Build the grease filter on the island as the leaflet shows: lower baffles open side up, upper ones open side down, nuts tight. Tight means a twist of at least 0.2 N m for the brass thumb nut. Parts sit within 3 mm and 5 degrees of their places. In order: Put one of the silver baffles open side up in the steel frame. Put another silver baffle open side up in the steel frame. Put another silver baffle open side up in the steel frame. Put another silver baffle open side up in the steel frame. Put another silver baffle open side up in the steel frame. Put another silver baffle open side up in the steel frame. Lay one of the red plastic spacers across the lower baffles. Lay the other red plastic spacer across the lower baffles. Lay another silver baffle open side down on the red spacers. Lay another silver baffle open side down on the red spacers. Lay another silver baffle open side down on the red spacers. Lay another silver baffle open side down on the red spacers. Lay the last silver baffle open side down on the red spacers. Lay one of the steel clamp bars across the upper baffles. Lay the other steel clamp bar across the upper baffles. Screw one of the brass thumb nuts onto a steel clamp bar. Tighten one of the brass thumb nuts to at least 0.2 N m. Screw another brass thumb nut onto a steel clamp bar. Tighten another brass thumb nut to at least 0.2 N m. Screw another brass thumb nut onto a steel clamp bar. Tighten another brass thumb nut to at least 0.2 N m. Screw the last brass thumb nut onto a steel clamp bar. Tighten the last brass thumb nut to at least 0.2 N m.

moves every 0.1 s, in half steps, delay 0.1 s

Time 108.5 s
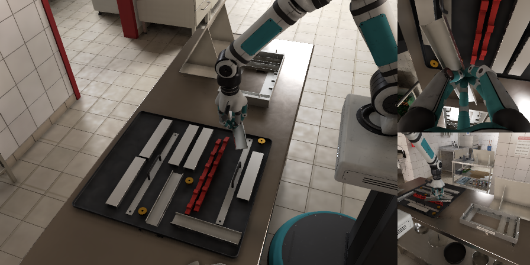C544 R522705481509600502458502591003t500492646i512497645m508509646r495507647l490497647e585571457

R535498606503466499500
R536500604502468501500
R535498606502468501500
R535498606504466500500
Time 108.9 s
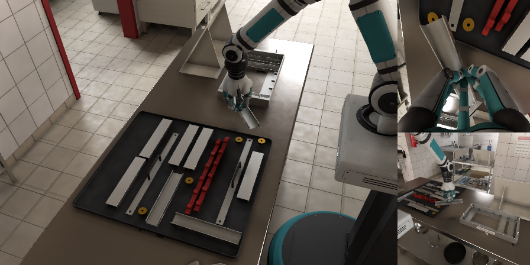C544 R528705501508600505440501580003t500492646i512497645m508509646r495507647l490497647e587572463

R535498606504466500500
R536498604502466501500
R535498606502466501500
R535498606502466501500
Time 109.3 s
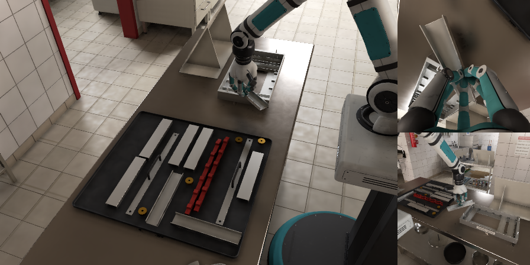C544 R536705527505600508420500560003t500492646i512497645m508509646r495507647l490497647e590575474

R536498604503466499500
R536498604504466500500
R536498604504466502500
R536498604502468501500
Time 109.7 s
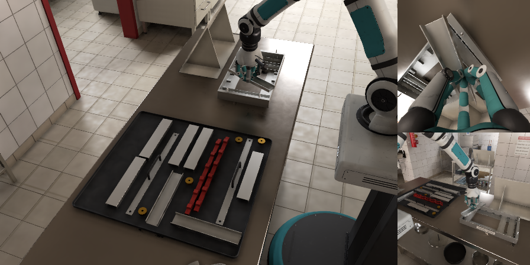C544 R543705551503599510407499537003t500492646i512497645m508509646r495507647l490497647e592579485

R534498603502468501500
R532498598502468501500
R527502582502472501500
R522506566502478501500
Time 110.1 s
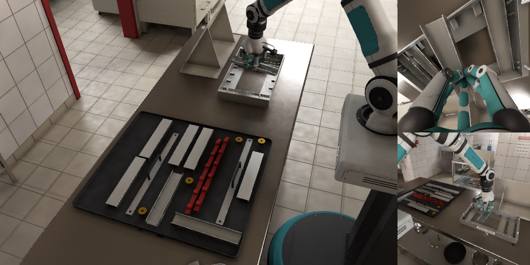C544 R550705573499599510401498514003t500492646i512497645m508509646r495507647l490497647e594586495

R514516541502486501500
R510524523502492501500
R504524509
R502514501
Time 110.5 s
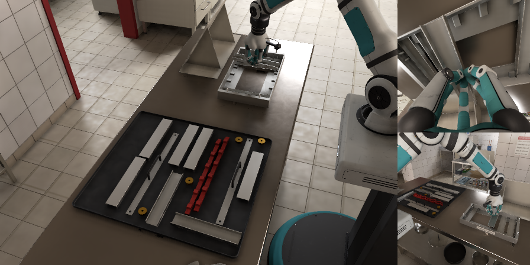C544 R553710581498599510400497505003t500492646i512497645m508509646r495507647l490497647e594591500

hold
R502500496
hold
hold
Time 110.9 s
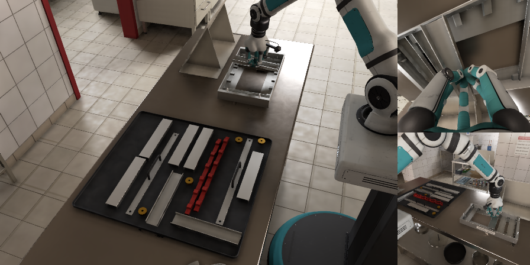C544 R553712581498599511400497505003t500492646i512497645m508509646r495507647l490497647e594591501

R501496498
hold
R500496496
R500496496
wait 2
R499500497501500498500
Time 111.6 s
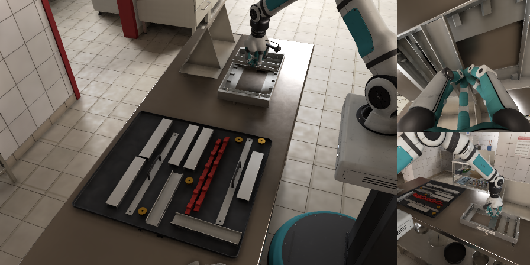C544 R553711581498599511400497505003t500492646i512497645m508509646r495507647l490497647e594591500

R497506496503500495500
R497510496
R499512497
R506512497
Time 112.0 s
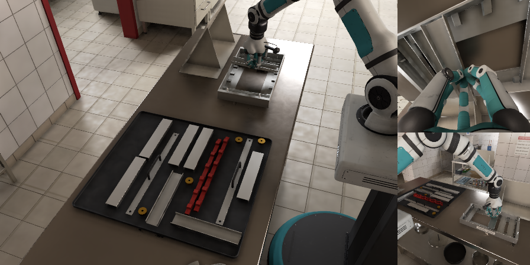C544 R552714581500599512400500505003t500492646i512497645m508509646r495507647l490497647e593592501

R509514496
R506514497
R502516496499500497500
R499518497498500495500
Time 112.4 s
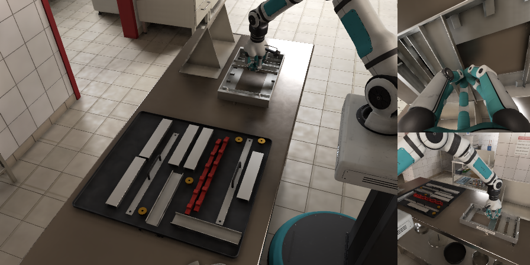C544 R553717581501599512400500505003t500493646i512497645m508510646r495507647l490498647e592594502

R498518499497500492500
R498516499r509487490
R498514499499500497500
R501510498
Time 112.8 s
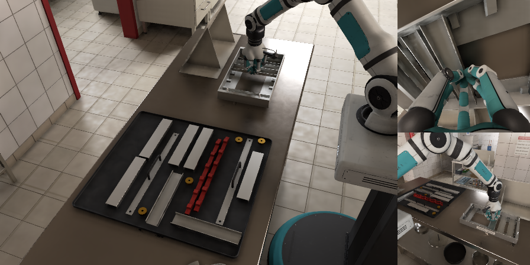C544 R552721581505599510400505505003t500492646i512497645m508509646r495507647l490497647e590598504

R502510496
R501506498
R501504498
hold
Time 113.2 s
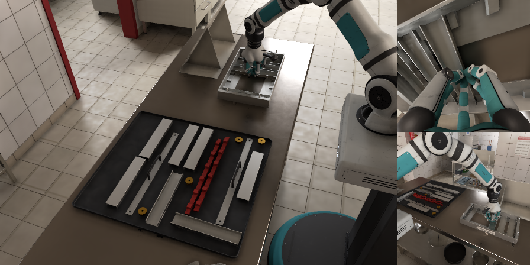C544 R552723581505599510400505505003t500492646i512497645m508509646r495507647l490497647e590599504

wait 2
Rt500508495i489503494m492491493r508489491l515504490
Rt500501497i495501497m496496496r503496495l506501494
Rt500493500i502498501m501503500r496504499l496498498
Rt500490500i505497501m502505501r494507500l493497499
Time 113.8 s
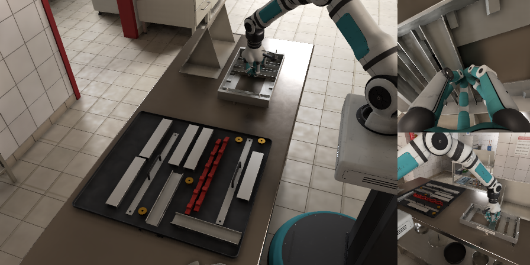C544 R552724581505599510400505505005t500491646i513497645m508510645r495507646l490497647e590599504

R501498498t500490501i505497501m502505501l494498500
Rt500493501i504498501m502504501r497506501
Rt500498501i502499501m501502501r499503501
Rt500501500
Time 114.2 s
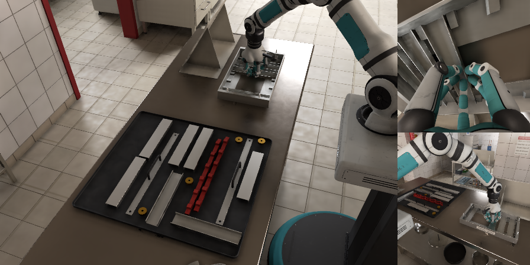C544 R552724581505599510400505505021t500480646i517494646m511515646r489514646l483494646e590599504

R501494498i499500500m500499500
R501486498t500501500
R501470498t500496500i503499500m502503500r498503500l496499500
R501452498t500493500i507498500m504506500r496505500l493498500
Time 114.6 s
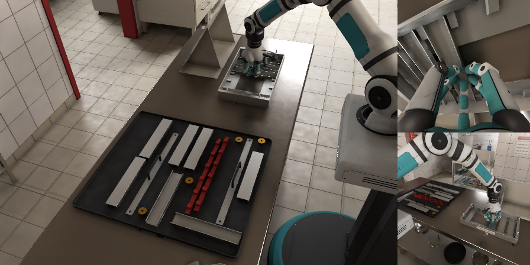C544 R552722581505599510400505505021t500482647i517494647m511515647r489515647l483494646e590597503

R502442496t500490500i510497500m506509500r494508500l490497500
R501440494t500489500i511497500m507509500r493509500l489496500
R495450484498500499500i509497500m505507500r494507500l491497500
R485466472
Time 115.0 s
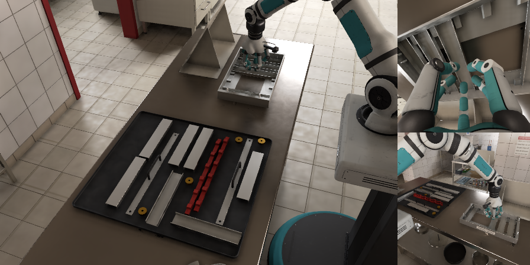C544 R552712580505599511400505505039t500472647i526492647m516522647r484522647l474492646e592593500

R475480453498502499500i503499500
R464492434500504500500
R457496419499506502500r500501500
R451498409497506501500
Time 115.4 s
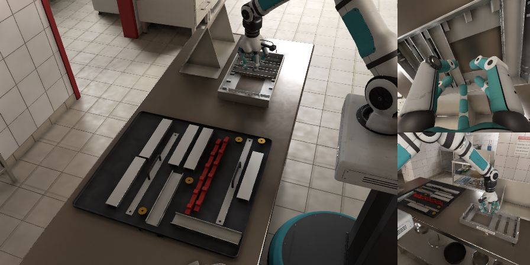C544 R546707569506599510400505507049t500467647i531490647m519526647r480526647l469490646e590586492

R448498405497506501500
R448498405497504501500
R449498403497504501500
R449498403499506502500
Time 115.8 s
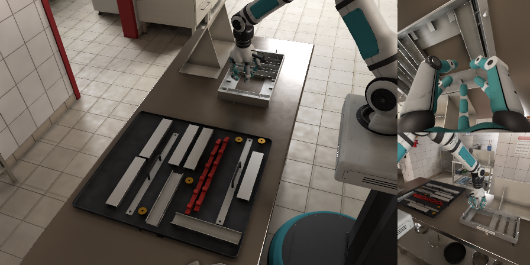C544 R534707549506600508401505510050t500467647i531490647m519526647r481527647l469490646e586582483

R448498405498506504500
R450498406496504503500
R450498406497504501500
R448498405497506501500
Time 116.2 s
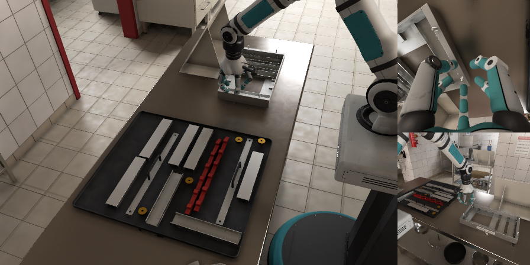C544 R523707528505600507401504514050t500467647i531490647m519526647r481527647l469490646e582579474

R448498405497506501500
R450500406496506503500
R450500406
R450498406496504503500
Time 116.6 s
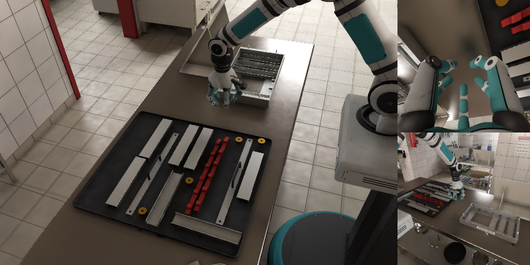C544 R512707507504600506402503519050t500467647i531490647m519526647r481527647l469490646e577579466

R450498406497506501500
R449498408497506501500
R449498408498506504500
R449498408498506504500
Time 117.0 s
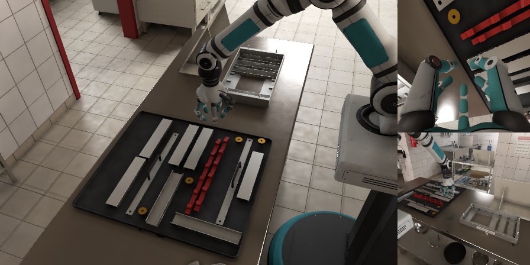C544 R500707487504600504403503523050t500467647i531490647m519526647r481527647l469490646e572580458

R450498406496504503500
R450498406497504501500
R449498408497506501500
R449498408496506503500
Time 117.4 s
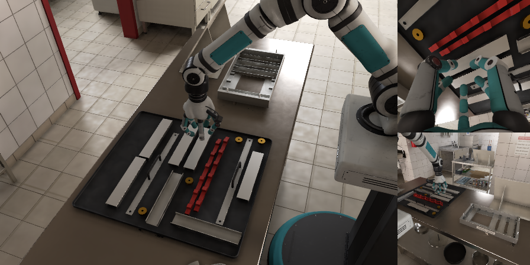C544 R490707469503600503403502526050t500467647i531490647m519526647r481527647l469490646e568582452

R451500409498504504500
R451498409498504504500
R450498406496506503500
R450498406496506503500
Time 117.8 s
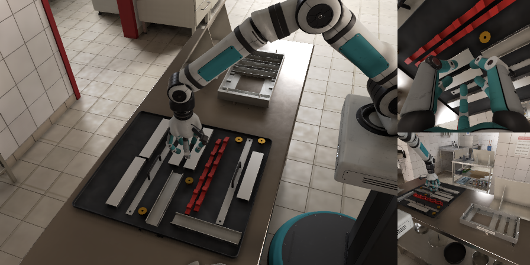C544 R477707446502600502405501530050t500467647i531490647m519526647r481527647l469490646e561589441

R451502409499504502500
R451508411499504502500
R457518419496504503500
R464524431496504503500
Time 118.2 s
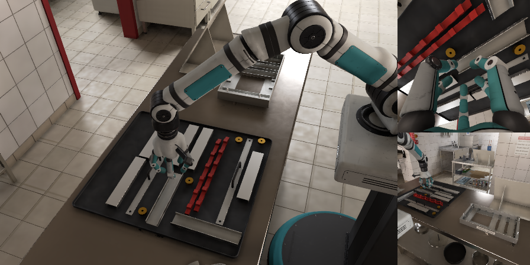C544 R466709426501600501406501534050t500467647i531490647m519526647r481527647l469490646e554598433

R474522450499504502500
R484514469499502502500
R492506485
R498500495
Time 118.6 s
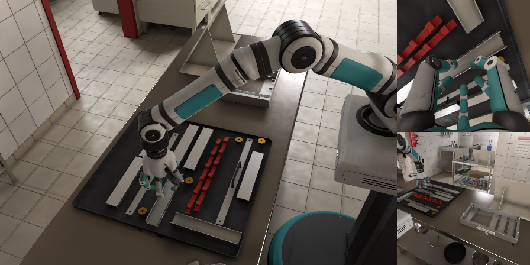C544 R461713416501600501407501536050t500467647i531490647m519526647r481527647l469490646e551604429

hold
hold
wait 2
R504498505
hold
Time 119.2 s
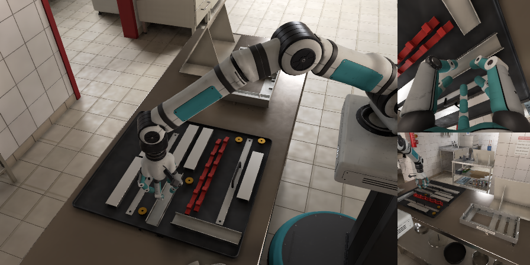C544 R460713415500600500406500535050t500467647i531490647m519526647r481527647l469490646e551604429

hold
R504498502
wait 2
R502508501
R504520500
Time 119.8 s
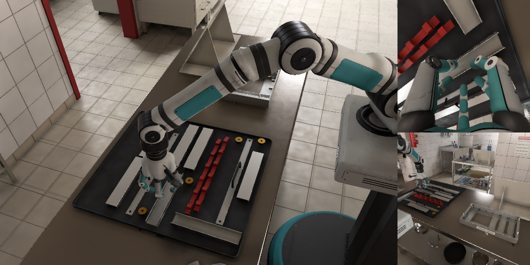C544 R461714416500600500406500535050t500467647i531490647m519526647r481527647l469490646e550604429

R504526500
R504526500
R502522501
R502520501
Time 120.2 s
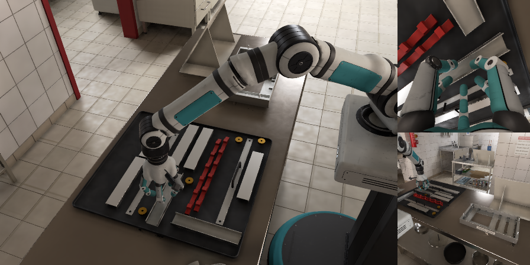C544 R461719416500600500407500535050t500467647i531490647m519526647r481527647l469490646e549606429

R504518502
R504516502
R502510501
R502506501
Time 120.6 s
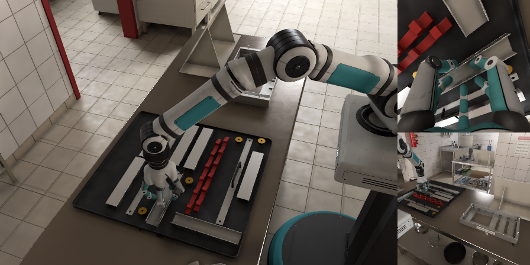C544 R461724416500600500406500535050t500467647i531490647m519526647r481527647l469490646e548609429

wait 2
Rt500502500i499500500m499498500r501498500l501500500
Rt500505500i496501500m497496500r503496500l504501500
Rm497496500r503496500
Rt500502500i496501500m497496500r503496500l504502500
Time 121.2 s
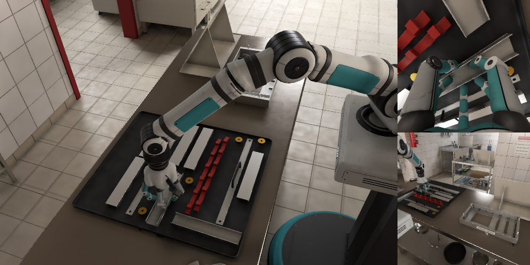C544 R461724416500600500406500535046t500469647i531490646m518525647r481525647l470490646e548609429

Rt500499500i496502501m500500499r500499500l504502501
Ri496502500m500500499l504502500
Rt500503499i499501500m498497499r502497499l501500500
Rt500508497i494502496m494491496r506492496l506502496
